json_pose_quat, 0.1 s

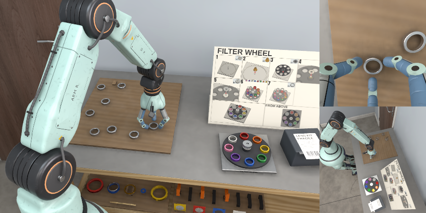R 398 -231 33, -1 0 -100, 48 88 0, 44, tips 0 -30 147, 26 15 147, -26 15 147. Base. Camera -483 -313 829, 78 5 -63, 5 -100 -2
{"arm": {"position": [0.398, -0.231, 0.033], "rotation": [0.005, -0.248, -0.969, -0.001], "gripper": 0.044, "thumb": [0.000, -0.030, 0.147], "index": [0.026, 0.015, 0.147], "middle": [-0.026, 0.015, 0.147]}, "base": [0.000, 0.000, 0.000]}

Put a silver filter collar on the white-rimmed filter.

{"arm": {"position": [0.398, -0.231, 0.022], "rotation": [0.003, -0.248, -0.969, 0.000], "gripper": 0.045, "index": [0.027, 0.016, 0.147]}}
